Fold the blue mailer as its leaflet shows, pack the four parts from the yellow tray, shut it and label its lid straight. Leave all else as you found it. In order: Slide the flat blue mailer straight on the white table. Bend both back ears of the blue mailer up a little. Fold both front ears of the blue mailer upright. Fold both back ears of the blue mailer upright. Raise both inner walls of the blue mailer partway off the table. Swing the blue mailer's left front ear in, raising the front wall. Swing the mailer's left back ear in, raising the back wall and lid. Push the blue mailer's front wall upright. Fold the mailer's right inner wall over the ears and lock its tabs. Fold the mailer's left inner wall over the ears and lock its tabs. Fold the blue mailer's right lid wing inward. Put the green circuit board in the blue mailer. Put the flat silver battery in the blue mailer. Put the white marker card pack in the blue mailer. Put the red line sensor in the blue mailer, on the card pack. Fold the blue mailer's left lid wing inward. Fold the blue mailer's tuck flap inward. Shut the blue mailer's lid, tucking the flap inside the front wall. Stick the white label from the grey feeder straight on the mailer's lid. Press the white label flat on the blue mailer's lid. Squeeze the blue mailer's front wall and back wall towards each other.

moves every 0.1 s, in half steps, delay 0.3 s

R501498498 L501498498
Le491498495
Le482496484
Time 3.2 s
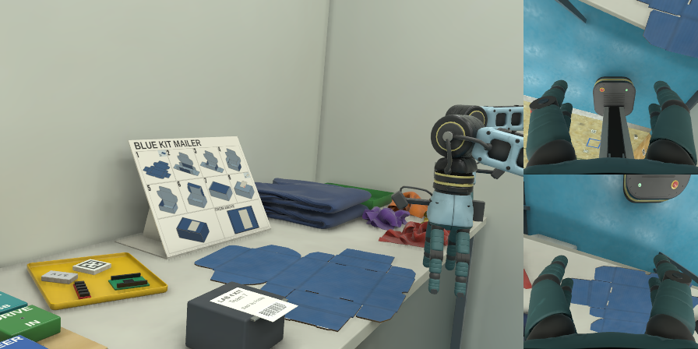C508 R612563539500600500477500403112t519434631i519566631m481566631r481434631e686497554 L577567453500600500523500597112t519566631i519434631m481434631r481566631e634519403

L503500497e478496477
R503498497 Le482496482
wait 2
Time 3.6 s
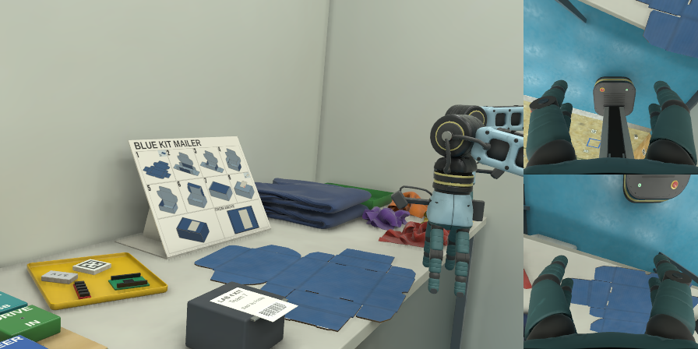C508 R612562539500600500477500403112t519434631i519566631m481566631r481434631e686497554 L577567454500600500523500597112t519566631i519434631m481434631r481566631e633519402

hold
hold
B504499497
B511497491
B519495483
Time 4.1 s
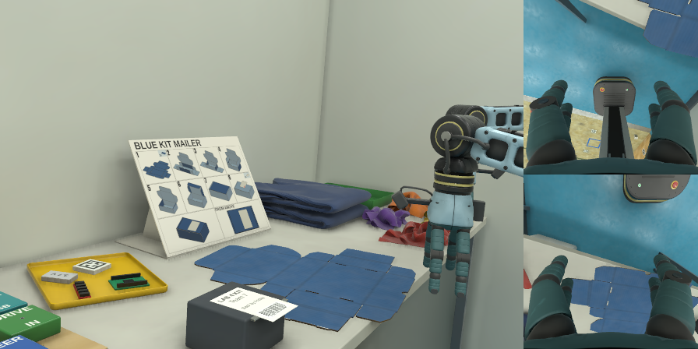C508 R612562539500600500477500403112t519434631i519566631m481566631r481434631e686497554 L577567453500600500523500597112t519566631i519434631m481434631r481566631e631518400

B528493476
B536491469
B542488464
B547486459
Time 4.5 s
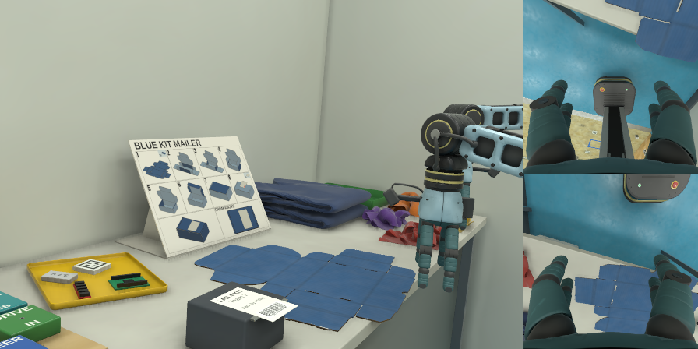C508 R611562543500600500473500404112t519434631i519566631m481566631r481434631e685497556 L573567459500600500527500596112t519566631i519434631m481434631r481566631e627518404

B552485455
L502498499 B556484452
B557484450
B558483450
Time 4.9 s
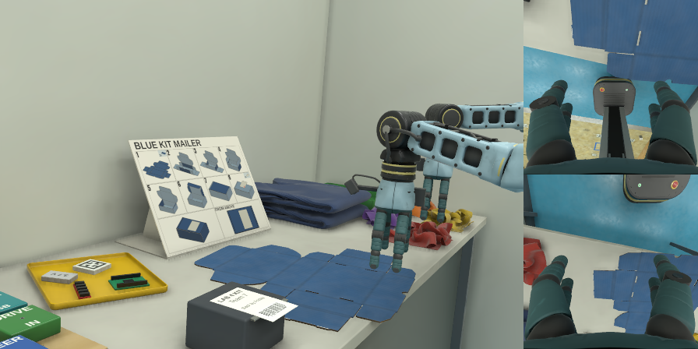C508 R607562561500600500463500407112t519434631i519566631m481566631r481434631e683497565 L560567482500600500537500593112t519566631i519434631m481434631r481566631e609518419

B557484451
B555484453
B551486455
B546487459
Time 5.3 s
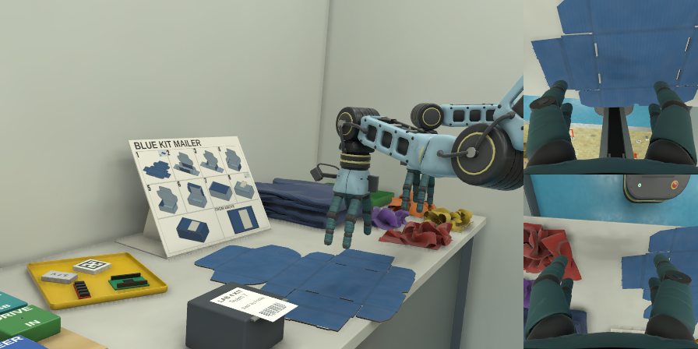C508 R604562585500600500451500413112t519434631i519566631m481566631r481434631e681497578 L547567513500600500549500587112t519566631i519434631m481434631r481566631e587518443

B540489465
B534491471
B526493478
B518495485
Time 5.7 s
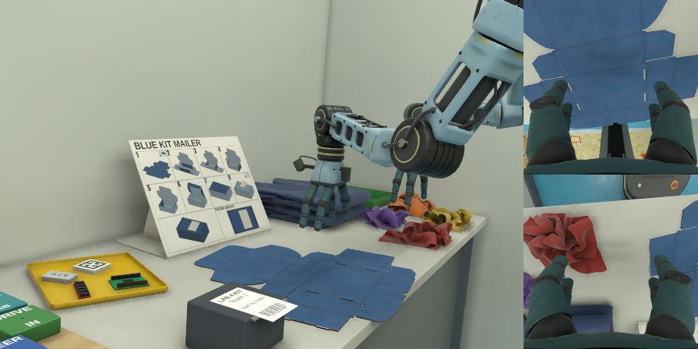C508 R605563606500600500440500420112t519434631i519566631m481566631r481434631e680497589 L539567542500600500560500580112t519566631i519434631m481434631r481566631e570519468

B509498492
hold
hold
hold
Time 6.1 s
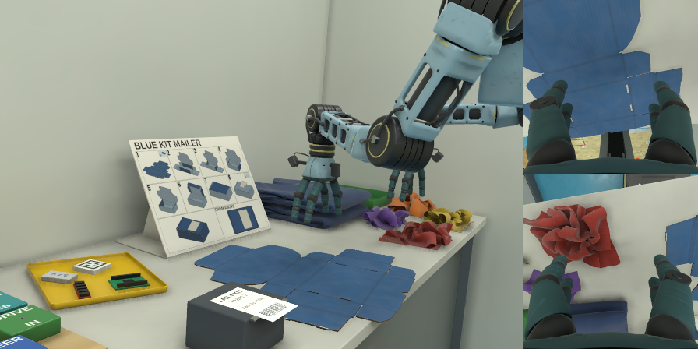C508 R607563616500600500436500423112t519434631i519566631m481566631r481434631e681497596 L537567555500600500564500577112t519566631i519434631m481434631r481566631e563519482

hold
hold
R486500483500498500500 L500500479501526504500
R476500463500496500500 L501498456501552509500
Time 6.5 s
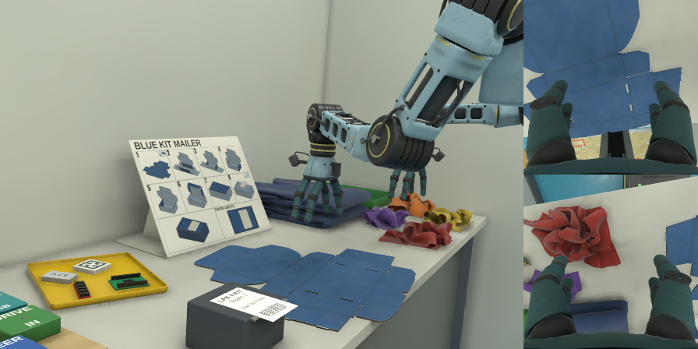C508 R607562615500600500436500424112t519434631i519566631m481566631r481434631e681497596 L537567555500600500564500576112t519566631i519434631m481434631r481566631e562519483

R466500448500492500500 L502498440502574513500
R462500445500492500500 L500498437502580513500
R462502447500492500500 L500500437502580513500
R463504449500492500500 L502500440500580513500
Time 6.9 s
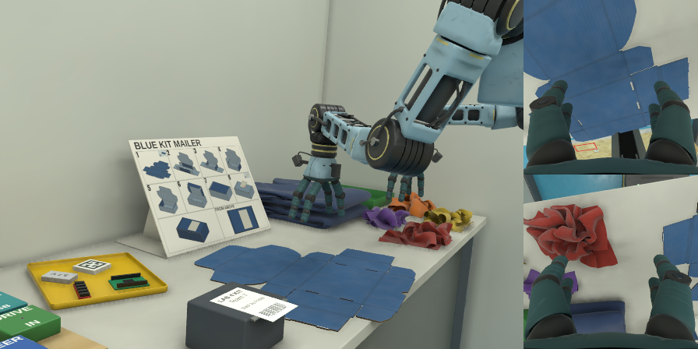C508 R604563613500600500437500423112t519434631i519566631m481566631r481434631e679498596 L537567552497600501577502564112t519566631i519434631m481434631r481566631e562520479

R463504449500492500500 L502500440499580510500e463500422
R463502449500492500500 L502500440497580510500
R461500449502492501500 L500500439495580509500
R462502447 L500500439495580509500
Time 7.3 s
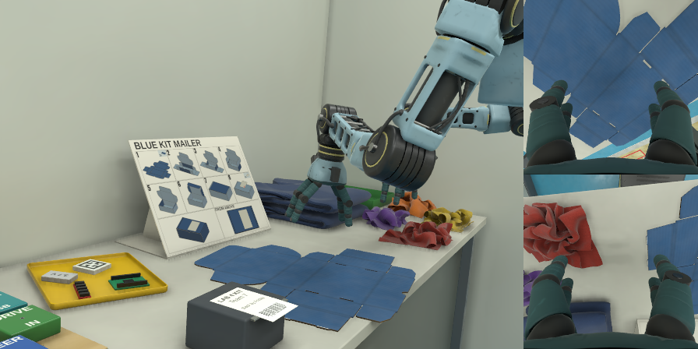C508 R598563604500600500440500420112t519434631i519566631m481566631r481434631e674502595 L537567541489599505597509521112t519566631i519434631m481434631r481566631e558523466

R462502447499494502500 L500500439494580506500
R464502447499492502500 L499500441492580506500
R463502449499492502500 L499498441490578505500
R463504449500492500500 L499500441490578505500
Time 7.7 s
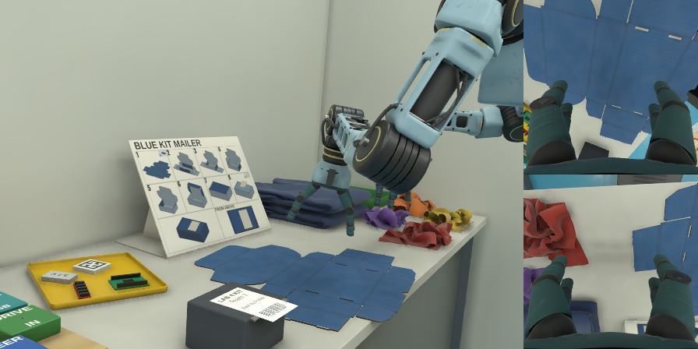C508 R591564595501600500444501417112t519434631i519566631m481566631r481434631e668506593 L537567532486599509595515474112t519566631i519434631m481434631r481566631e551522452

R463502449500492500500 L499498443489580503500
R463502449500492500500 L499500441489580503500
R463502449500492500500 L499498443489580501500
R463504449500492500500 L499498441490580499500
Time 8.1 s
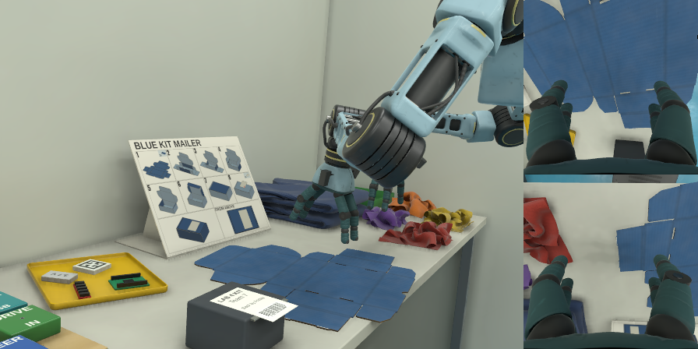C508 R585565587500600500448500415112t519434631i519566631m481566631r481434631e662509591 L537567522487599510572516433112t519566631i519434631m481434631r481566631e545517441

R463502449499492502500 L499498443489580497500
R463502449499494502500 L499498443487578496500
R463502449499494502500 L499498443487578494500
R463502449500492500500 L499498441487578494500
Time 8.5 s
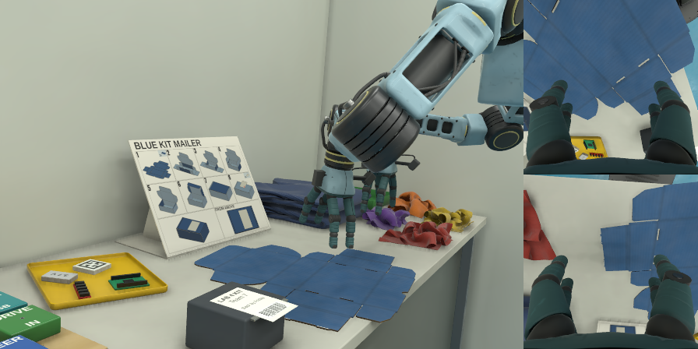C508 R578565578501600500452500412112t519434631i519566631m481566631r481434631e655512588 L537566512491599509532512406112t519566631i519434631m481434631r481566631e540510432

R465504450500492500500 L499498441487580494500
R466502452500492500500 L500500446487576494500
R477502466 L501498463491554495500
hold
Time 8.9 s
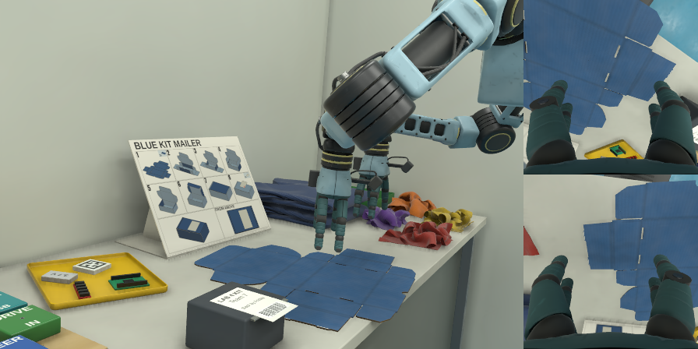C508 R571566569501600500456500410112t519434631i519566631m481566631r481434631e647514584 L536566502497600505486504401112t519566631i519434631m481434631r481566631e535502425

L502498494
L502500499498500499500
hold
hold
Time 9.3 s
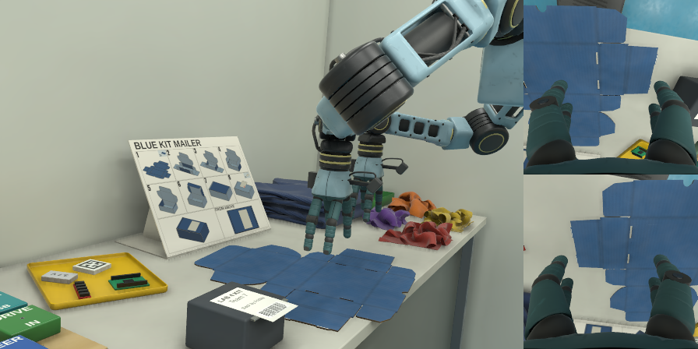C508 R567566564501600500458500409112t519434631i519566631m481566631r481434631e642515581 L536566496500600501458501409112t519566631i519434631m481434631r481566631e533497421

L502498501
R504498499
hold
hold
hold
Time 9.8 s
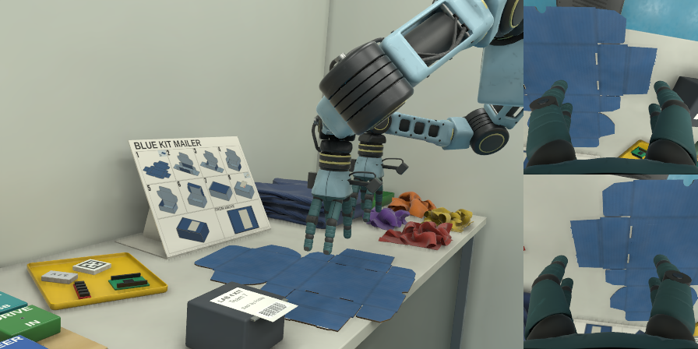C508 R567566564500600500458500409112t519434631i519566631m481566631r481434631e642515581 L536566496500600500458500409112t519566631i519434631m481434631r481566631e533497421

L502500499
R502510499e501512498 L502510499e497506503
R502526499e501528498 L502526499e497524503
R502544499e501544498 L502544501e497542503
R502556501e501552498 L502556501e499554502
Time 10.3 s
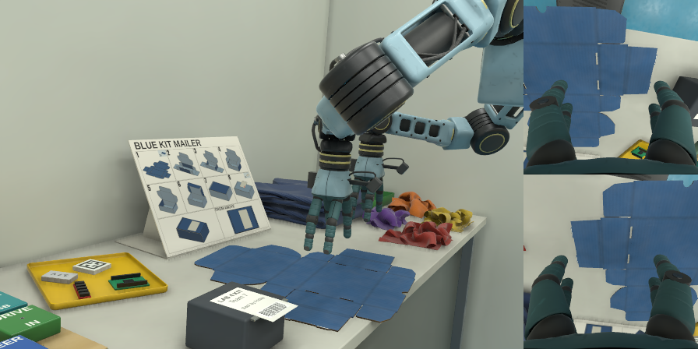C508 R568566564500600500458500409112t519434631i519566631m481566631r481434631e642515581 L536566496500600500458500409112t519566631i519434631m481434631r481566631e533497421

R502560501e501554498 L502560501e501556502
R502556501e500552500 L502556499e501554502
R502542501e499550502 L502542499e498550499
hold
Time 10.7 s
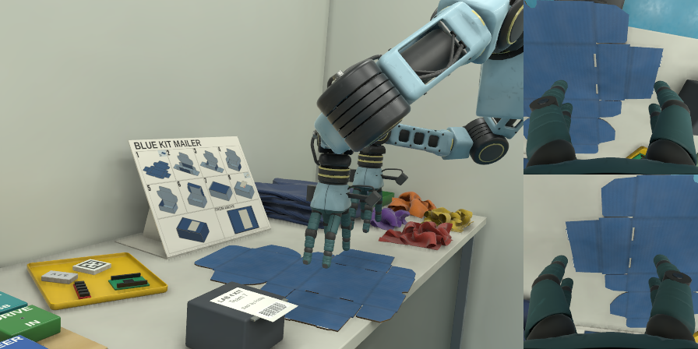C508 R568574564500600500458500409112t519434631i519566631m481566631r481434631e642521581 L536574496500600500458500409112t519566631i519434631m481434631r481566631e533502421

hold
R502500499
hold
hold
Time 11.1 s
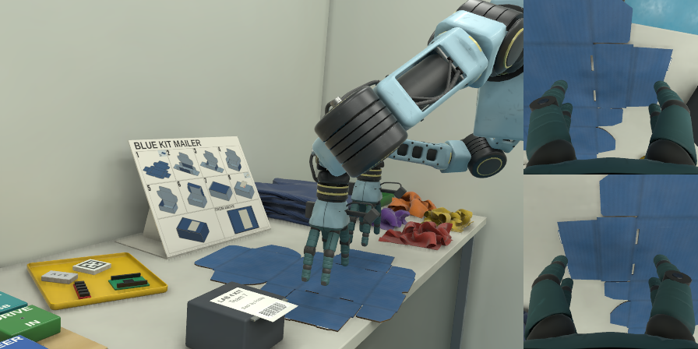C508 R568581564500600500458500409112t519434631i519566631m481566631r481434631e642529581 L536581496500600500458500409112t519566631i519434631m481434631r481566631e533511421

hold
R501524498 L501524496
R500550494499500502500 L500550494
R499570491 L499570491
R499572489501502502500 L499570491
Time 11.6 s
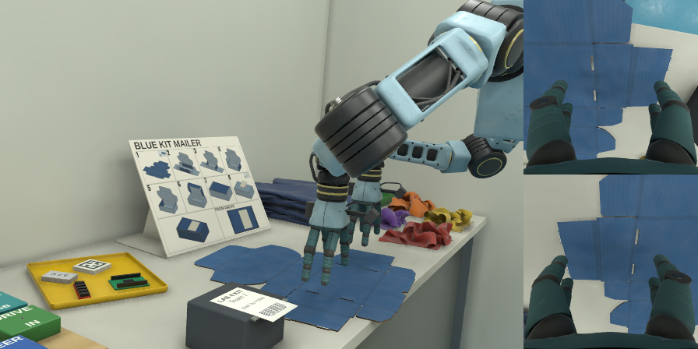C508 R568581564500600500458500409112t519434631i519566631m481566631r481434631e642529581 L536581496500600500458500409112t519566631i519434631m481434631r481566631e533511421

R499558491 L500558492501502502500
R502544494 L502544494
R502526499 L502526499
L501512502500500500500
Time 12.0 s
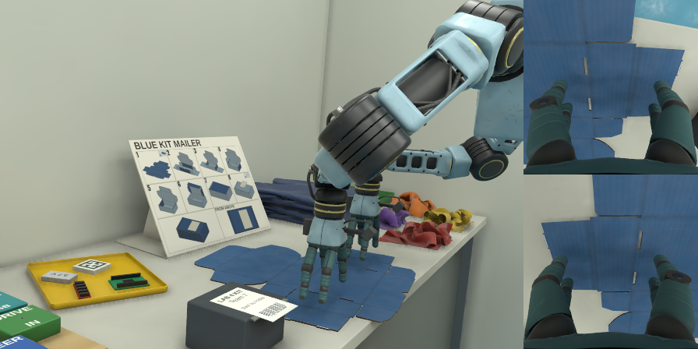C508 R567591563500600500458500409112t519434631i519566631m481566631r481434631e642531578 L535591495501600500458500409112t519566631i519434631m481434631r481566631e535514422

R506508508500502500500 L501508511500502500500
R509508517500504500500 L497508522498506499500
R517508528500510500500 L495508538500510500500
R522506538500514500500 L491508551498514499500t500498501r500497501
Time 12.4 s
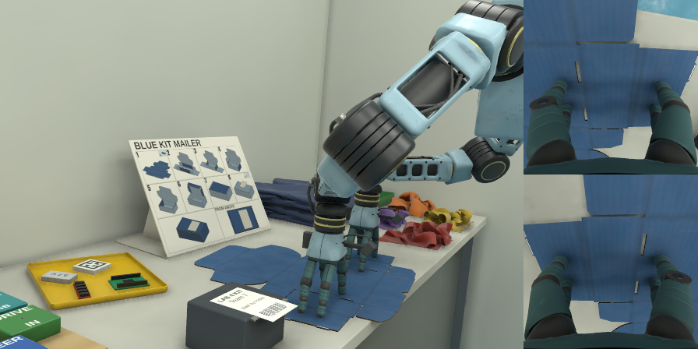C508 R567596562499600500457500410112t519434631i519566631m481566631r481434631e642532577 L535596494499600500457500409112t519567631i519434631m481434631r481567631e536515422

R526506539498516499500 L489508557500516500500t500497501
R525506535498516499500i500498501m500498501 L488508553499516502500r500496502
R522506523498514499500 L490508541499514502500t499496502r500495502
R517506513500510500500i500497501 L491506529t499496502
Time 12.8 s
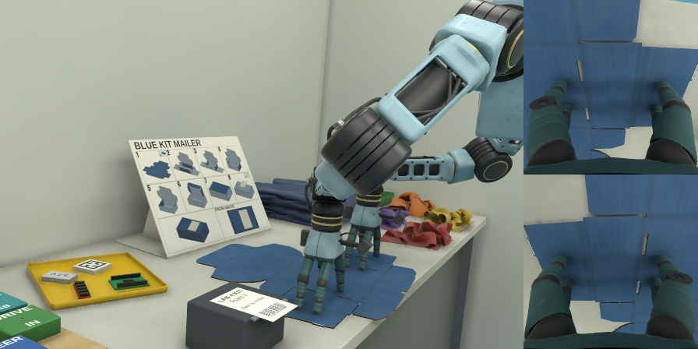C508 R569596565499600501453500412112t519434631i519568630m481568630r481434631e644532578 L534596499500600501453501411112t519568630i519433631m481433631r481569630e535518427

R510506507m500497501 L495506515500506500500i500502501m500502501r500494502
Ri500497501 L498508508t499496501
Lt499495501r500494502
Ri500496501 Li500503501m500503501
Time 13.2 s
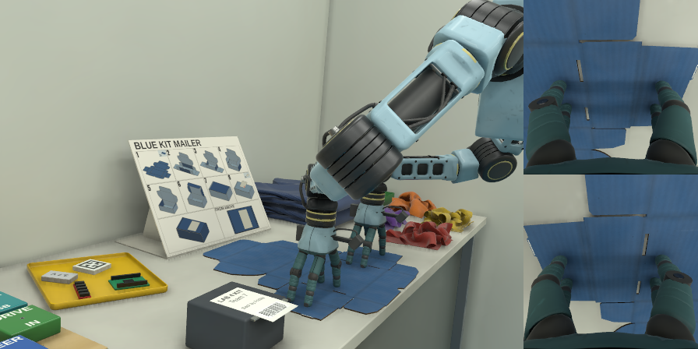C508 R572596570499600500446500416112t518433631i519567631m481567631r481434631e648531580 L533596507500600500446500416112t519568631i519433630m481433630r481568630e535520433

Rm500497501 Lt499495502
R503504503t500507500i500491501m500492500r500507500 L501504502t500491501i500508501m500508501r500490502
R503490503t500513500i500486501m500487500r500513500 L501490502t500486501i500514501m500514501r500485501
R501472504498500499500t500513500i500486500m500487500r500513500 L499474502500498500500
R493458508493498504500t500513500i500487500m500487500r500513500 L493460502506498495500t500488500i500512500m500512500r500488500
